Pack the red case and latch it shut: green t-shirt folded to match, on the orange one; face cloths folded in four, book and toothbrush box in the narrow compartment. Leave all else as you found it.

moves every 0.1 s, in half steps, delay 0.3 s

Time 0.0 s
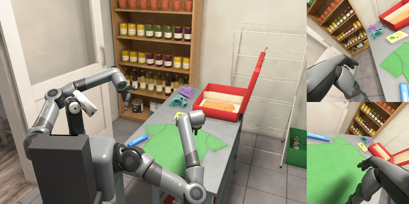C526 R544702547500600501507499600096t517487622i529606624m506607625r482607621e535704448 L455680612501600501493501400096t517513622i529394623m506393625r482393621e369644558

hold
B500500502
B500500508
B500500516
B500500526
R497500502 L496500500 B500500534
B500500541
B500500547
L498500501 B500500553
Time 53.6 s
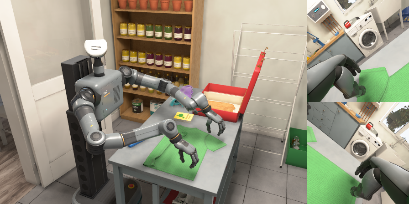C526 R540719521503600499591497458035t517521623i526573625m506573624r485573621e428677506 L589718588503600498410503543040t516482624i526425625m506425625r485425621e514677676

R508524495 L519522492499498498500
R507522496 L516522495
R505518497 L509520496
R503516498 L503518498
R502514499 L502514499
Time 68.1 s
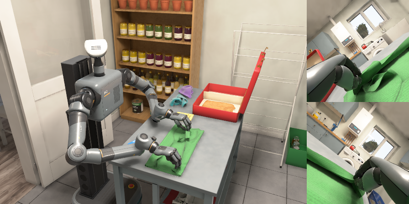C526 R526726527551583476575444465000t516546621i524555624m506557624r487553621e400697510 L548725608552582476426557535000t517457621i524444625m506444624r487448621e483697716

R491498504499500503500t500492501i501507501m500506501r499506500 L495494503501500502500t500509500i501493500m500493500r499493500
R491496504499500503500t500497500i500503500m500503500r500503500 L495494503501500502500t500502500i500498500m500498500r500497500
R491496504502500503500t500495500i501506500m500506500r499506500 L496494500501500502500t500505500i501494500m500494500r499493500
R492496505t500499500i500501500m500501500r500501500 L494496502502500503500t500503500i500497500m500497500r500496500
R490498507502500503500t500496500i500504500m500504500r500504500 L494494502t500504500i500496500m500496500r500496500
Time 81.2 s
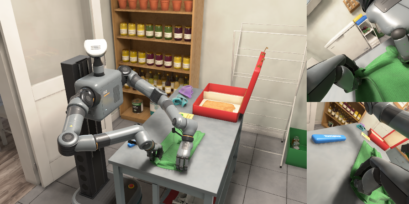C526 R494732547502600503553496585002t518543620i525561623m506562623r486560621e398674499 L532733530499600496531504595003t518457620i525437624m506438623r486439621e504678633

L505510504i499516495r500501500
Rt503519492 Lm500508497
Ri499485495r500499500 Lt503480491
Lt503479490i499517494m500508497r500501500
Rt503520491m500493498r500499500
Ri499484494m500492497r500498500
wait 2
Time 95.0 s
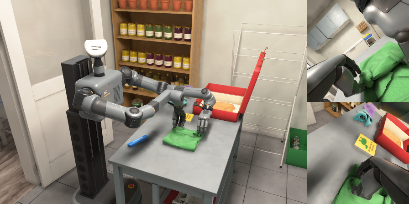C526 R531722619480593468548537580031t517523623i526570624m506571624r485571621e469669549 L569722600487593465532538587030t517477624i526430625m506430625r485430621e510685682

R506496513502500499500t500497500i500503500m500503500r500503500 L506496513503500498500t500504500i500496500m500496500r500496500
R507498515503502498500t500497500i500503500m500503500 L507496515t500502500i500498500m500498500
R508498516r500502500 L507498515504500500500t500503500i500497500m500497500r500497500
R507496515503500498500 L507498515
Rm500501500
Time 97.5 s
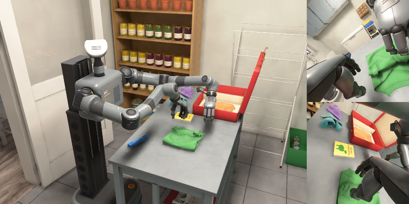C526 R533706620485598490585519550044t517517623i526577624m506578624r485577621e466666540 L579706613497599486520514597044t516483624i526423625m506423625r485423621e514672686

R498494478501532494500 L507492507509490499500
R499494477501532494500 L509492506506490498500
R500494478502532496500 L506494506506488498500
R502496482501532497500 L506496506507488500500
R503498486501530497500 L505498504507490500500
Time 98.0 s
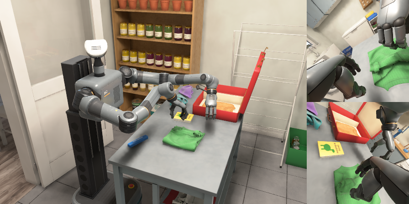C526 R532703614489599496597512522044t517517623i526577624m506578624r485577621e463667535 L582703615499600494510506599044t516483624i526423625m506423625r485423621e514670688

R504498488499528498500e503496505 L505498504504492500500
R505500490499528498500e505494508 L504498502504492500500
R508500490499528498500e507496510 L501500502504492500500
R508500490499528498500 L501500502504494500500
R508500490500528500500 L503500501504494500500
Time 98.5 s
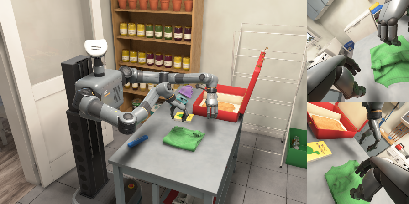C526 R533702609491600501599509494044t517517623i526577624m506578624r485577621e463668535 L584702617500600500501500600044t516483624i526423625m506423625r485423621e514669689

R511500491502528499500 L503500501504492500500
R511498491501526497500 L501500502504492500500
R511498491499526498500 L501500502503492501500
R512500490500526500500 L503500501503494501500
R514502489500526500500 L503500501503494501500
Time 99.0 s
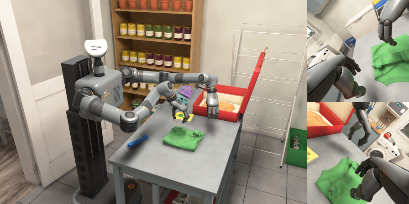C526 R535703607493600503594508468044t517517623i526577624m506578624r485577621e464668538 L584702617500600504494496600044t516483624i526423625m506423625r485423621e514668689

R515502490500526500500 L502500499503494501500
R513502491500526500500 L500502500502494499500
R515502490500526500500 L500502500502494499500
R515502490500526500500 L501502502503494501500
R517502489498526501500e509490521 L501502502503494501500
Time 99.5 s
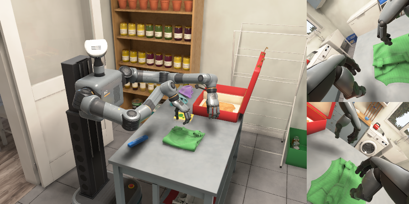C526 R539703604494600505584508446044t517517623i526577624m506578624r485577621e466668543 L585703618499600507487493599044t516483624i526423625m506423625r485423621e514668689

R518502491498524501500e513474520 L500504500503494501500
R516502492499522503500e511472517 L500504500500496500500
R510502493501514502500e507484510 L500502500500498500500
R503500498500506500500e503492505 L500500500500498500500
hold
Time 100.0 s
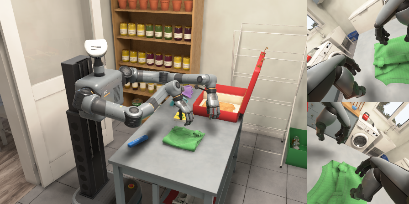C526 R544703601495600506568508427044t517517623i526577624m506578624r485577621e469666548 L585703618499600509482491598044t516483624i526423625m506423625r485423621e514668690

hold
hold
B500500495
B500500487
R499500498 B500500476
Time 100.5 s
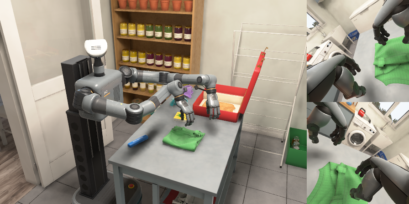C526 R545704601494600506563508423044t517517623i526577624m506578624r485577621e470663550 L585704618498600509480491598044t516483624i526423625m506423625r485423621e514668690

R500500496 L498498497 B500500467
R498500494 B500500458
L500500496 B500500450
B500500443
B500500437
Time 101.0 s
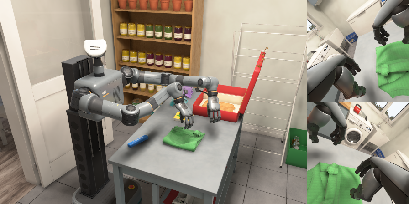C526 R543704590495600507557508418044t517517623i526577624m506578624r485577621e465664546 L584704604499600509488491599044t516483624i526423625m506423625r485423621e517668683

R499500498 L499498498 B500500432
B500500426
B500500422
B500500419
R497498499 L497498499500502500500 B500500417
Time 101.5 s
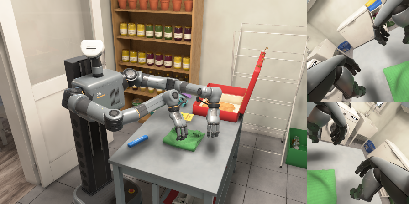C526 R530704559497600508537508408044t517517623i526577624m506578624r485577621e446664534 L574704564501600509511491599044t516483624i526423625m506423625r485423621e527668657

B500500417
B500500417
B500500419
B500500421
B500500425
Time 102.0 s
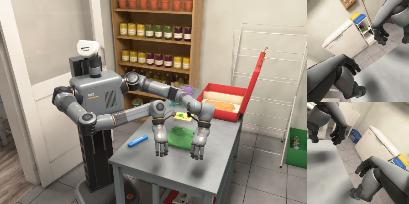C526 R504704524499600508508508401044t517517623i526577624m506578624r485577621e416664526 L546704515504600508541491591044t516483624i526423625m506423625r485423621e530668619

B500500430
B500500436
R501500502 L501500502 B500500443
B500500450
B500500458
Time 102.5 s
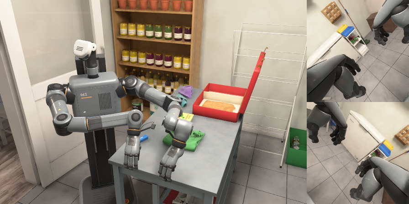C526 R471704500501600508480509402044t517517623i526577624m506578624r485577621e386664526 L509704480506600507564491576044t516483624i526423625m506423625r485423621e522668583

B500500466
R503500501 L504500502 B500500475
L504500502500498500500 B500500485
R504498502 L504500502
B500500499
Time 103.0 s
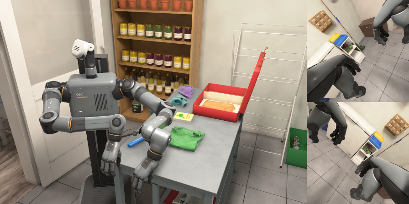C526 R449704491503600508464509407044t517517623i526577624m506578624r485577621e368664531 L484704465507600506576491565044t516483624i526423625m506423625r485423621e512668563

B500500499
L500498500 B500500497
B500500494
B500500492
B500500490
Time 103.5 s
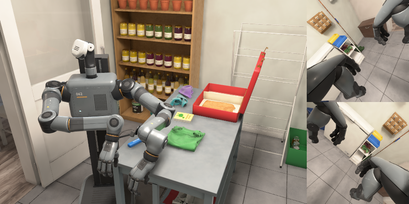C526 R447704490503600508462508408044t517517623i526577624m506578624r485577621e366664532 L481704463507600506576491564044t516483624i526423625m506423625r485423621e510668560

B500500490
B500500489
B500500488
B500500486
B500500485
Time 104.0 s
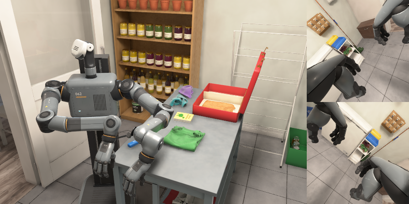C526 R443704489503600508460508409044t517517623i526577624m506578624r485577621e364664533 L476704461507600506578491561044t516483624i526423625m506423625r485423621e508668557

B500500485
B500500484
B500500484
B500500483
B500500483
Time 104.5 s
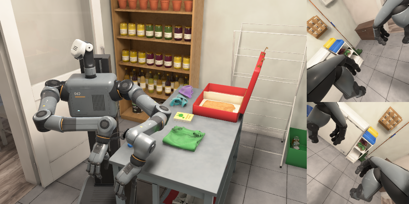C526 R435704487504600508455508411044t517517623i526577624m506578624r485577621e359664535 L467704457507600505582491557044t516483624i526423625m506423625r485423621e505668552

B500500482
B500500482
B500500482
B500500482
B500500482
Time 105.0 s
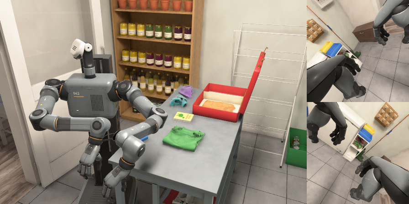C526 R426704485504600507449508414044t517517623i526577624m506578624r485577621e353664538 L456704454508600505585491552044t516483624i526423625m506423625r485423621e500668546

B500500483
B500500484
B500500485
R500500500 B500500485
B500500486
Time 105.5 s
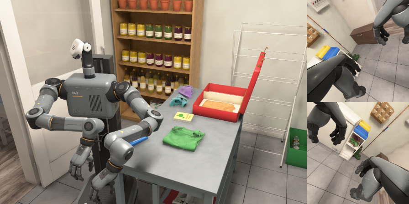C526 R417704484505600507444508418044t517517623i526577624m506578624r485577621e347664542 L444704450508600504588491546044t516483624i526423625m506423625r485423621e494668539

B500500487
B500500488
B500500489
B500500491
B500500492
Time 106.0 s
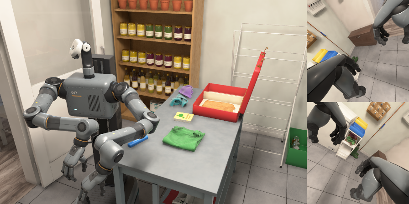C526 R409704484505600507439508421044t517517623i526577624m506578624r485577621e342664545 L435704448508600504591491541044t516483624i526423625m506423625r485423621e489668535

B500500493
B500500495
B500500497
hold
hold
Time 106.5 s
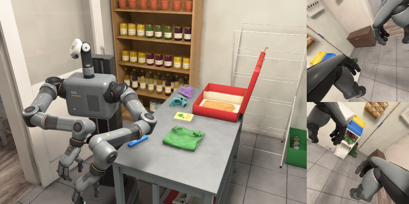C526 R404704484505600507437508423044t517517623i526577624m506578624r485577621e340664547 L429704448508600503592491538044t516483624i526423625m506423625r485423621e486668532

hold
hold
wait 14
B498500499
B492500496
B482500490
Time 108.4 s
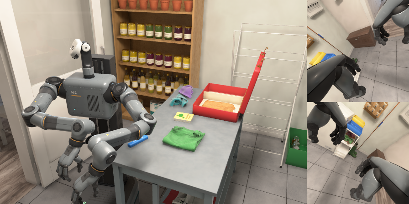C526 R404704484505600507437508423044t517517623i526577624m506578624r485577621e339664547 L429704447508600503592491538044t516483624i526423625m506423625r485423621e485668531

B471500483
B462501478
L497494507 B454501474
R498498504 B447502471
B440502468
